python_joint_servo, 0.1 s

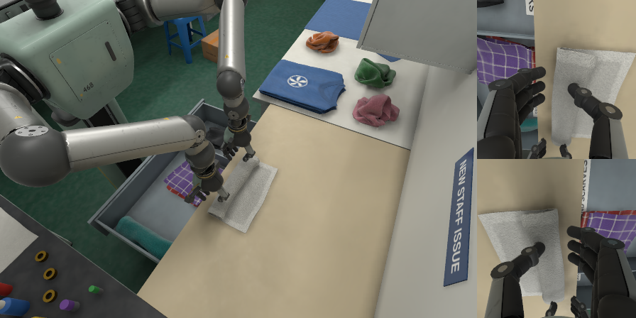R joints 103 17 -118 94 -63 10 -13, 538 -71 847, 1 3 -100, -100 0 -1, 33, tips 0 -26 145, 23 24 146, 0 24 147, -23 24 146. L joints 103 22 -119 97 -64 10 -16, 533 111 846, -1 -1 -100, 100 0 -1, 33, tips 0 26 145, 23 -24 147, 0 -24 147, -23 -24 146. Torso joints 696. Base. Camera 832 -359 1592, -32 49 -81, 87 49 -4
right.servo_j([1.789, 0.292, -2.065, 1.633, -1.102, 0.177, -0.232])
right.gripper.move(0.033)
right.move_thumb(0.000, -0.026, 0.145)
right.move_index(0.023, 0.024, 0.146)
right.move_middle(0.000, 0.024, 0.147)
right.move_ring(-0.023, 0.024, 0.146)
left.servo_j([1.803, 0.382, -2.085, 1.685, -1.111, 0.172, -0.286])
left.gripper.move(0.033)
left.move_thumb(0.000, 0.026, 0.145)
left.move_index(0.023, -0.024, 0.147)
left.move_middle(0.000, -0.024, 0.147)
left.move_ring(-0.023, -0.024, 0.146)
torso.move(0.696)
base.move(0.000, 0.000, 0.000)

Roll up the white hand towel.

right.servo_j([1.789, 0.298, -2.058, 1.654, -1.109, 0.181, -0.218])
right.move_ring(-0.023, 0.024, 0.147)
left.servo_j([1.802, 0.390, -2.079, 1.706, -1.116, 0.175, -0.276])
left.move_middle(0.000, -0.025, 0.146)
left.move_ring(-0.023, -0.025, 0.147)
